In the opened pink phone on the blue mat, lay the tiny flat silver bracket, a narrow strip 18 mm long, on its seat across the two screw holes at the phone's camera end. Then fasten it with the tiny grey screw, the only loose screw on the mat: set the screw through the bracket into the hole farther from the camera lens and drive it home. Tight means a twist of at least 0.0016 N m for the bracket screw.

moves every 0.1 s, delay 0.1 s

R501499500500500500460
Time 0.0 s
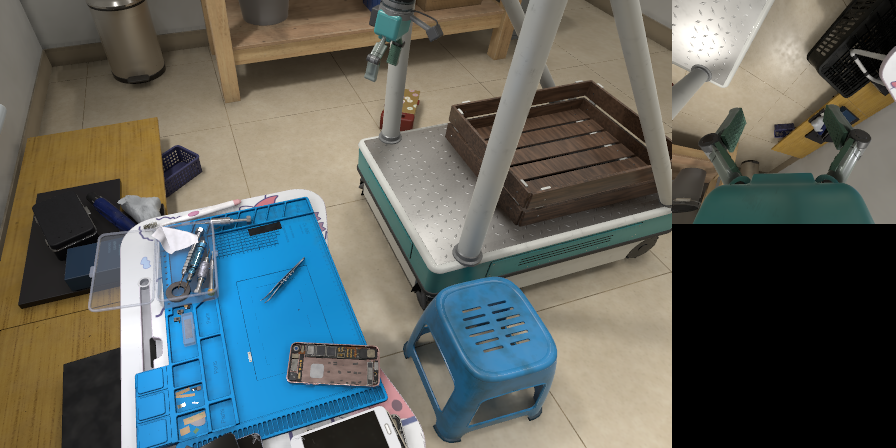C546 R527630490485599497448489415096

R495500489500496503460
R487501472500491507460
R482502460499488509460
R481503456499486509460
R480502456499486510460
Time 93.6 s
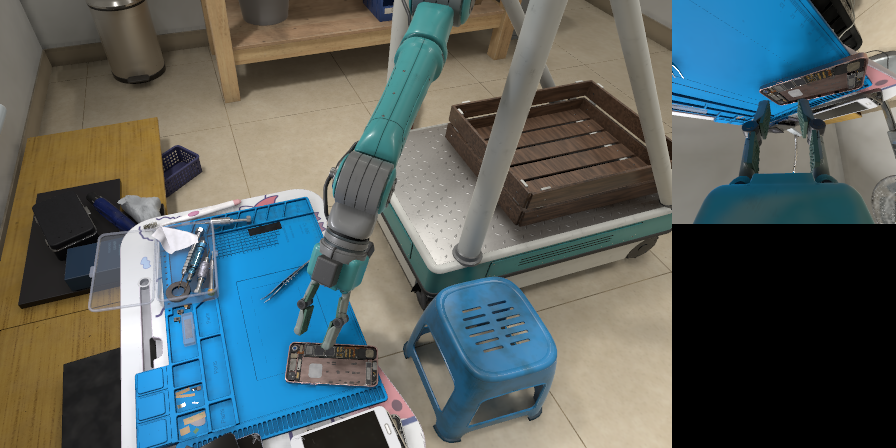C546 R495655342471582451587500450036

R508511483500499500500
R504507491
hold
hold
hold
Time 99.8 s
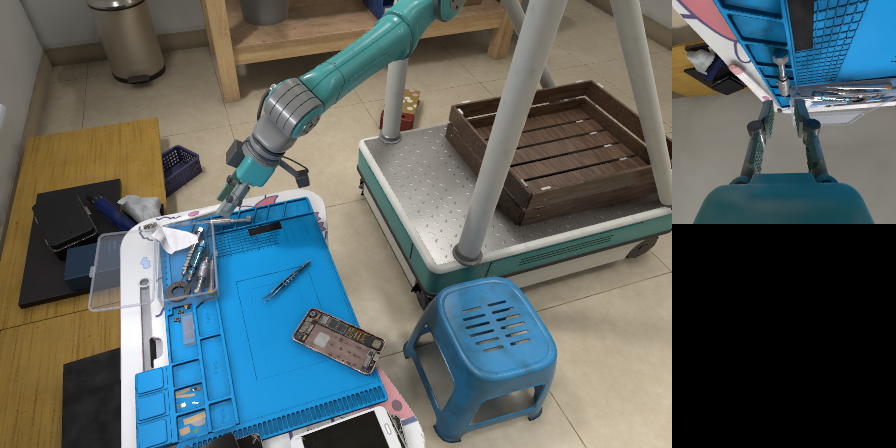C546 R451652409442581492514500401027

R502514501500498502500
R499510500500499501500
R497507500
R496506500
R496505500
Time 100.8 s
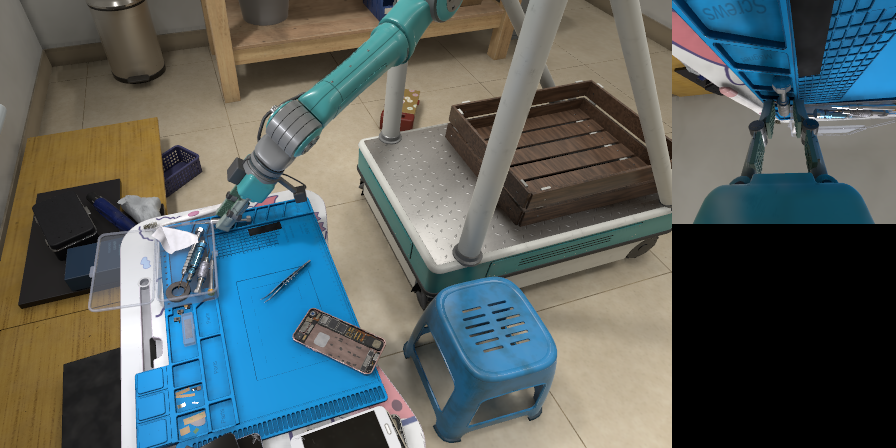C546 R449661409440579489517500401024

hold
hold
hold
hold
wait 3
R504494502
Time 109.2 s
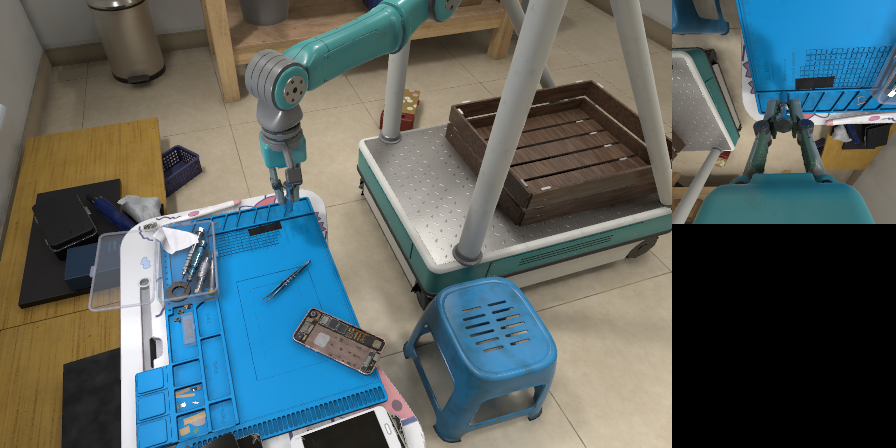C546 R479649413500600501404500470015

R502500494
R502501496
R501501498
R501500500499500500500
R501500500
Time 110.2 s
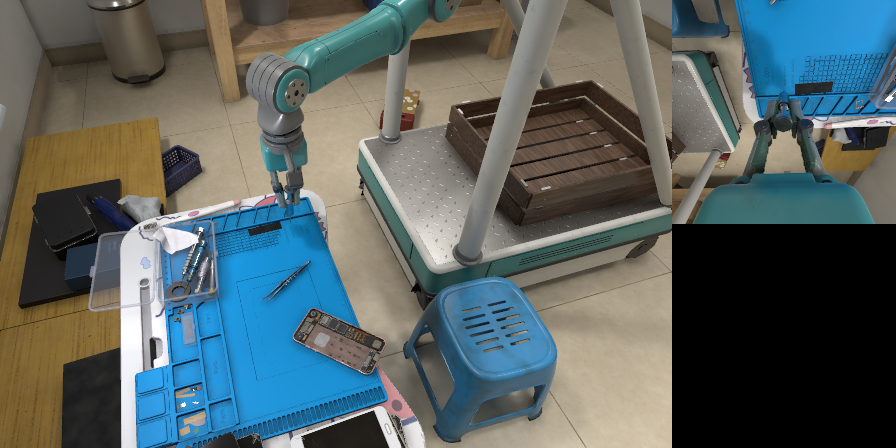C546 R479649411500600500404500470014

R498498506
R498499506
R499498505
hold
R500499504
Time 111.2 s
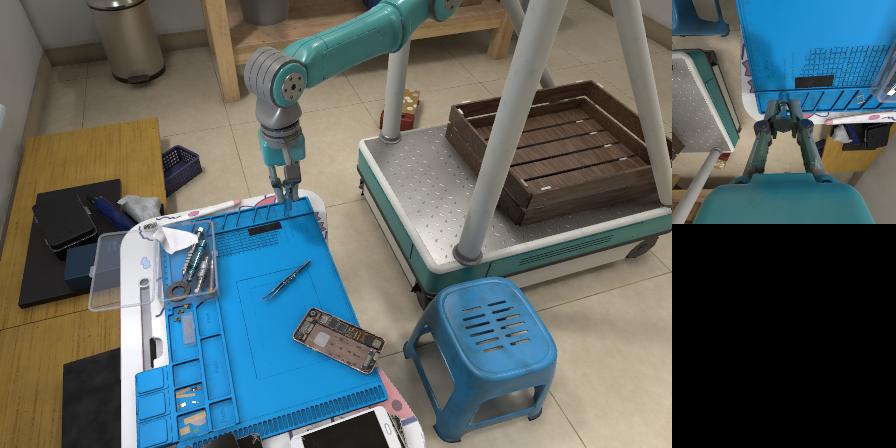C546 R479649413500600500404500471014

R503499493
R502500496
R501501499
hold
hold
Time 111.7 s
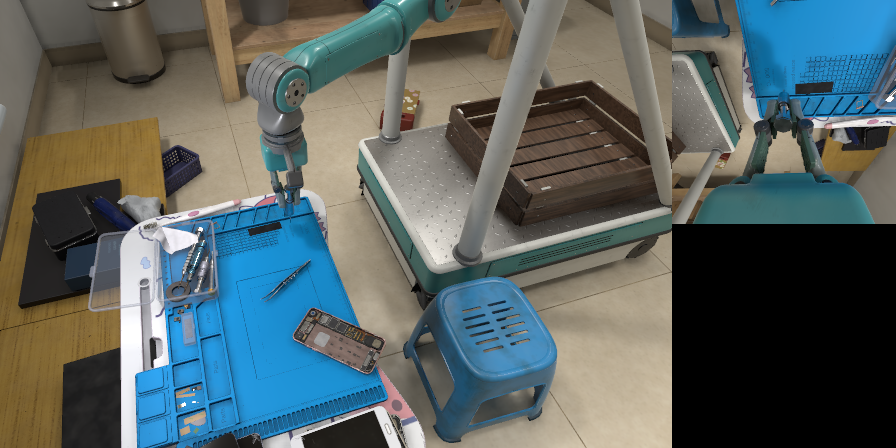C546 R479649411500600500404500471014

R501490495500494500500
R502480488500487500500
R504480480500480500500
R505488475500474500500
R506493468500470500500
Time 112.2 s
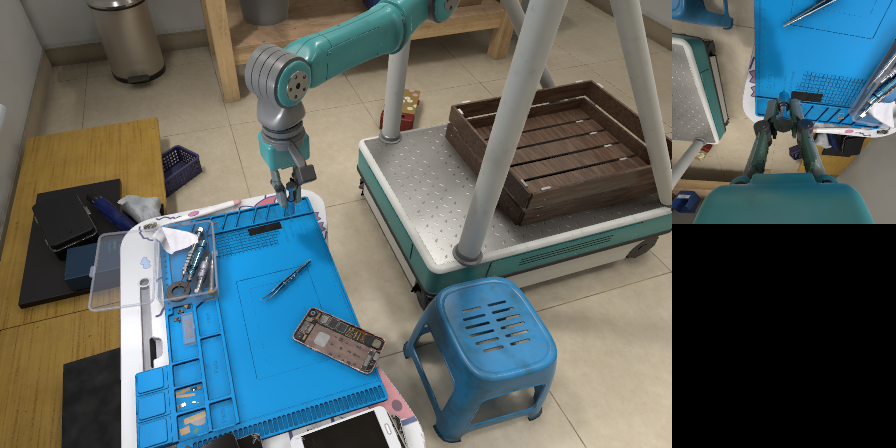C546 R481643405500600500414500449014

R507496464500468500500
R507497462499467500500
R507497462499467500500
R507496462499467500500
R507496462499467500500
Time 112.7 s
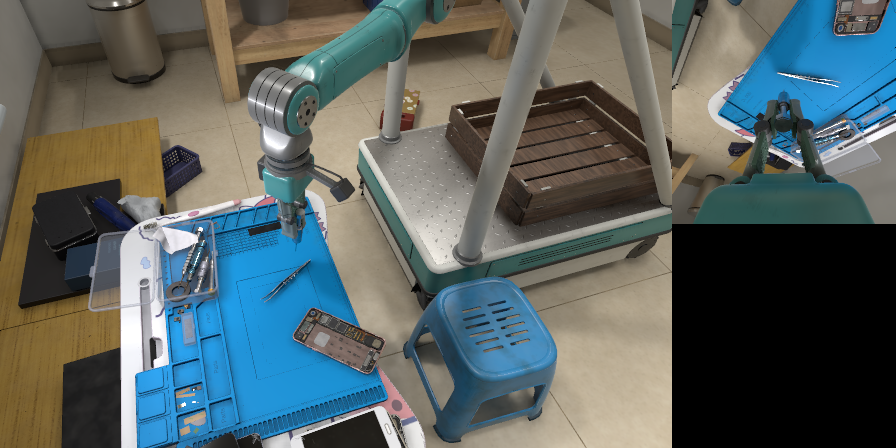C546 R484642387500600501453500412014

R507497463500466500500
R506497463500466500500
R506497462499467500500
R506497463499468500500
R507499467500471500500
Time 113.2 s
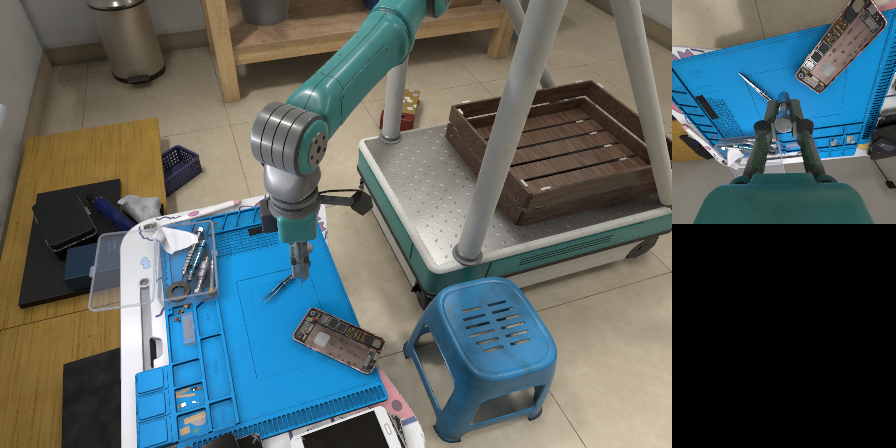C546 R487641363500600500521500402014

R506502471500475500500
R505506476499481500500
R504507481499487500500
R503504490499493500500
R501500497
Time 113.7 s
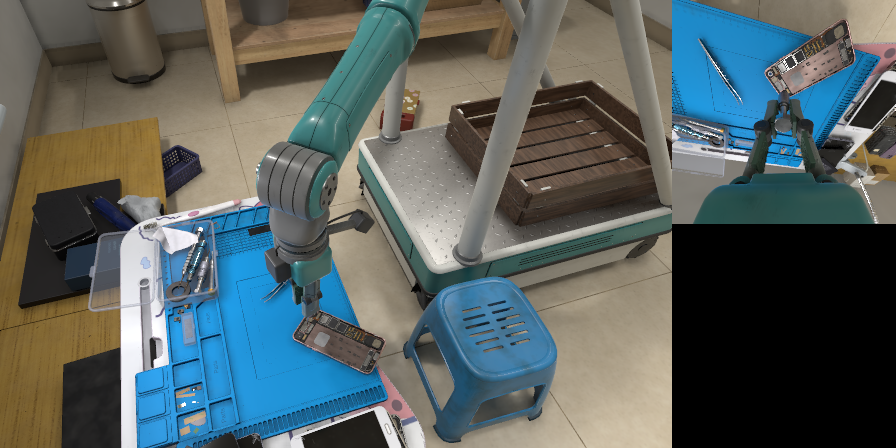C546 R490645350500600500555501417014

hold
hold
R501502502
R501506503
R501505502
R501503501
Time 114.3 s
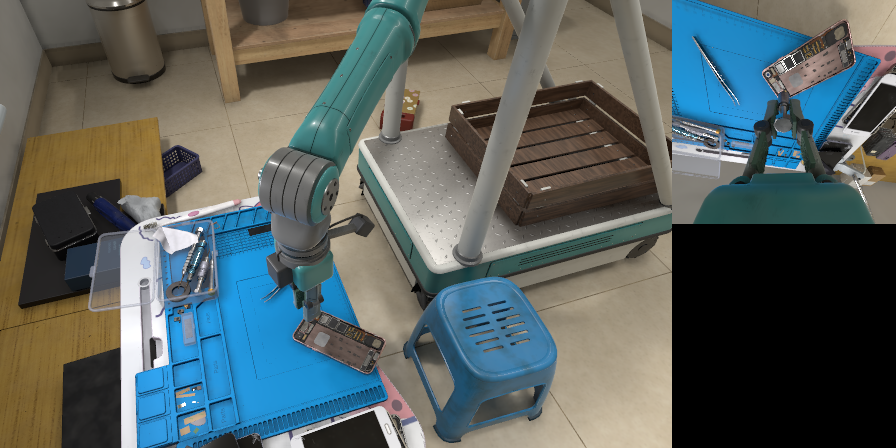C546 R490647350500600500556500417014

R501502501
R500500501
R500500501
hold
hold
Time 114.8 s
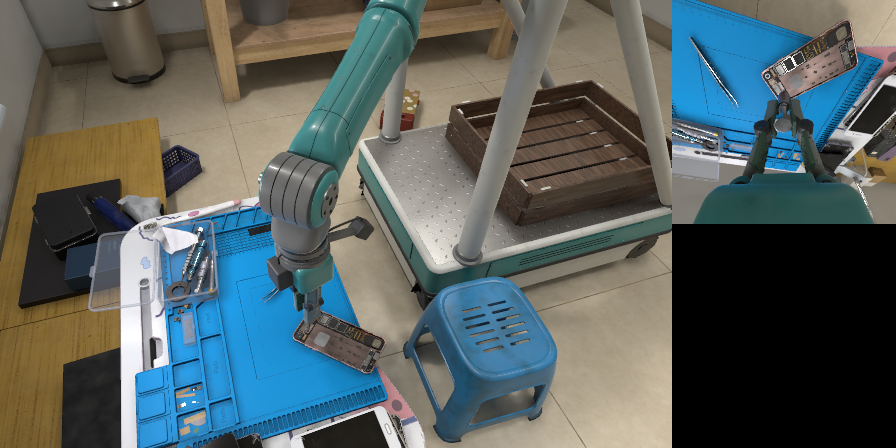C546 R490648350500600500556500417014

R500499501
R500498502
R500499502
R500500501
hold
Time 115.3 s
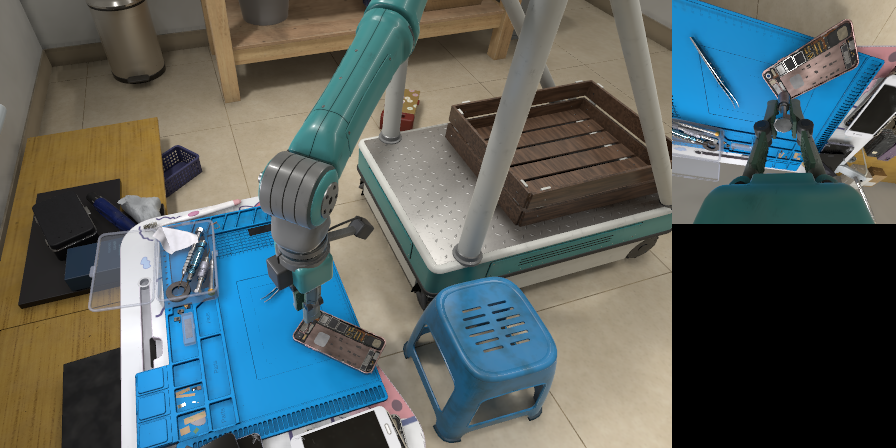C546 R490648350500600500556500417014

hold
hold
R501500501500523500500
R501500501500547500500
R501500501500556500500
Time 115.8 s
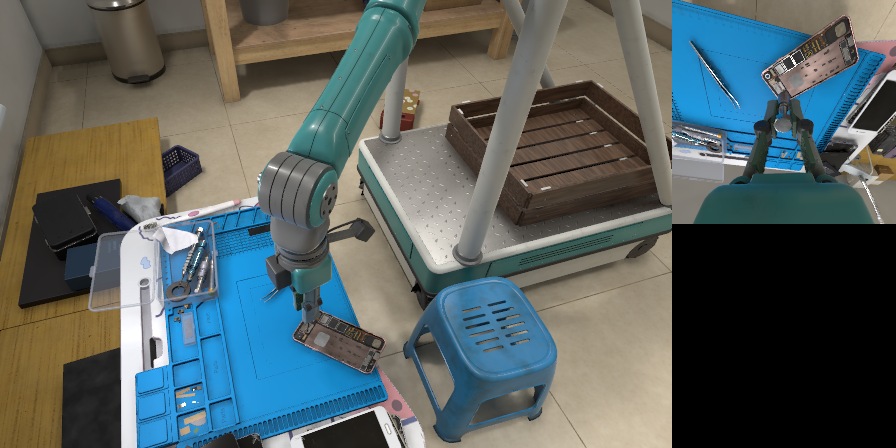C546 R490648350500600500544500410014

R501500501500557500500
R501500500500557500500
R501500500500557500500
R501500501500557500500
R501500501500557500500
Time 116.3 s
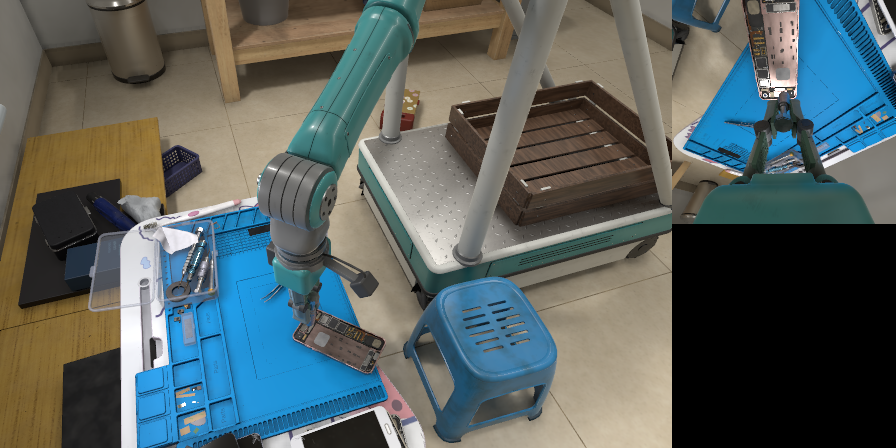C546 R490648350500600500444500417014

R501500501499557500500
R501500501499556500500
R501500501500556500500
R501500501500557500500
R501500501500557500500
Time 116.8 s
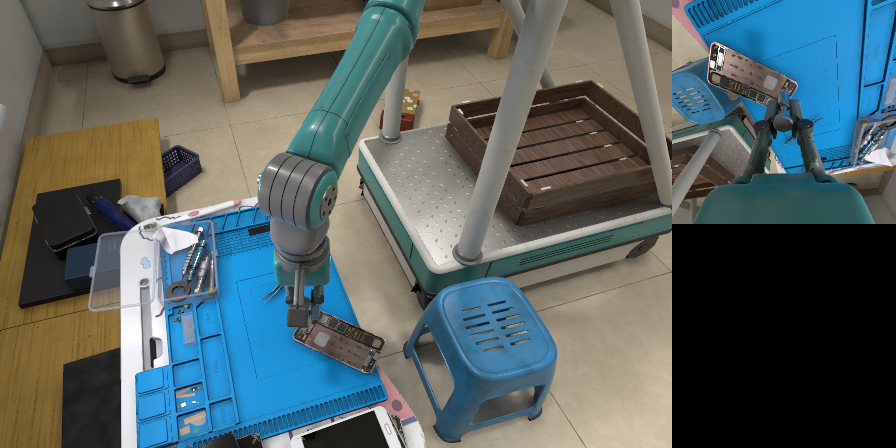C546 R490648349500600500400500508014

R500500501500557500500
R500500502499557500500
R501500502499557500500
R501500502500557500500
R501500502500557499500
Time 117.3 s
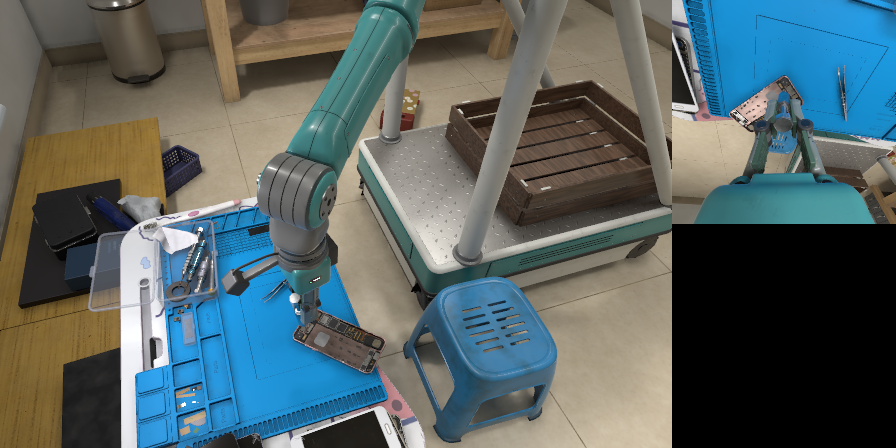C546 R490648350499600500459500591014

R501500502499556500500
R501500502499556500500
R502500501500557500500
R502500501500557500500
R502500501499557500500
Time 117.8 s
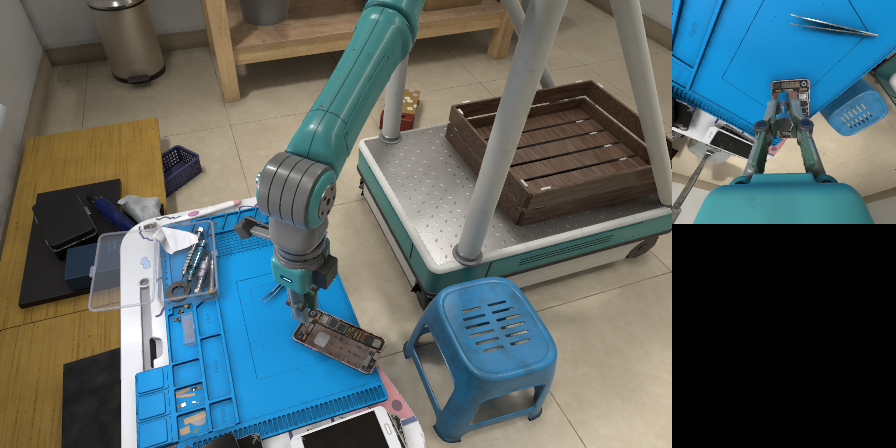C546 R489648350500600500550500586014

R501500502499557500500
R501500501499557500500
R502500501500553500500
R502500501500533500500
R501500501499512500500
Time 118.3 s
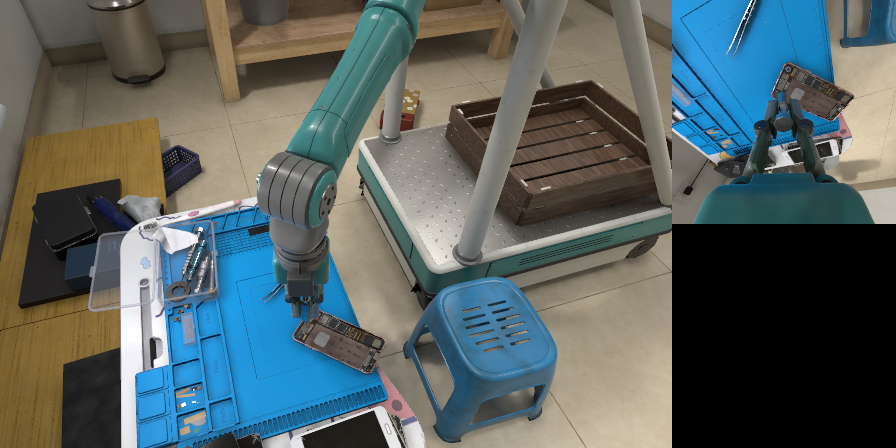C546 R490648350500600501599500489014

R501500501
hold
hold
hold
R501498501
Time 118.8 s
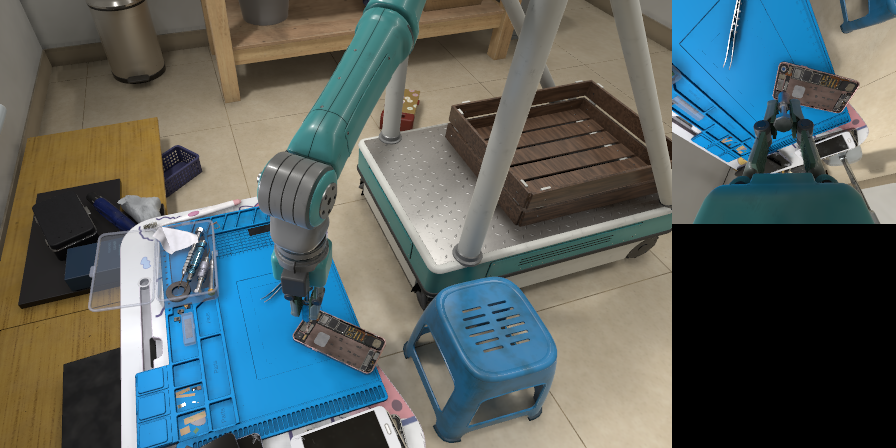C546 R490648350500600500598500479014

R501497501500496500500
R501497501500475500500
R500497500500453500500
R500498500500444500500
R500498500500442500500
